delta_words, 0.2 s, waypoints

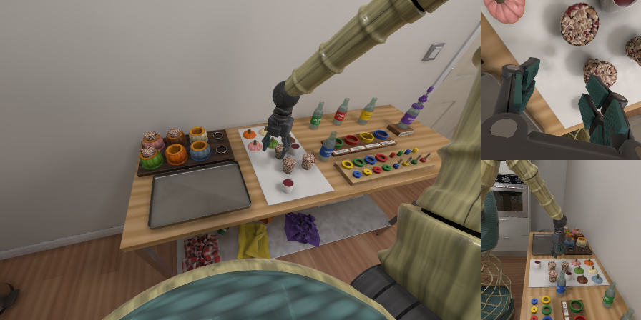R 143 501 562, -1 100 0, 86 1 -51, 67. Base. Head -16 45. Camera 620, 0 71 70, 100 0 0

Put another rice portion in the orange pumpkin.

R right 46 down 5 near 15 tipaway 0 B500500500
